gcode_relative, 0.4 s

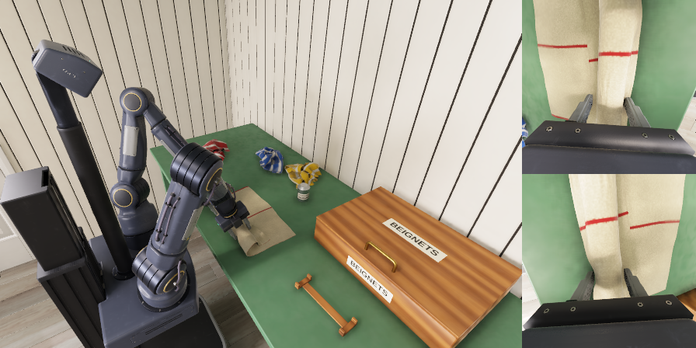R 375 -80 29, 34 0 -94, 94 0 34, 54. L 374 89 28, 34 0 -94, -94 0 -34, 59. Base. Camera 31 -784 794, 44 71 -55, 85 -53 -1

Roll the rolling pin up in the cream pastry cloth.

T1 G91 G1 X-1.0 Y0.3 Z0.0 A0.0 B0.0 C0.0 S44.4
T2 G91 G1 X-0.6 Y0.6 Z-0.4 A0.0 B0.0 C0.0 S48.8
